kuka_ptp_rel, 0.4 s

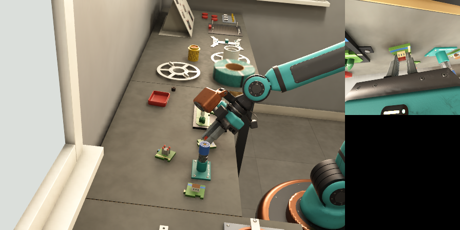R joints -16 -19 137 26 26 -38, 518 178 25, 52 36 -77, -56 83 0, 19. Camera 379 1153 685, 22 -83 -51, -95 -30 7

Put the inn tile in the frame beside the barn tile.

PTP_REL {A1 3.59, A2 -2.81, A3 -2.70, A4 -4.32, A5 5.07, A6 5.01}
GRIP(0.3)
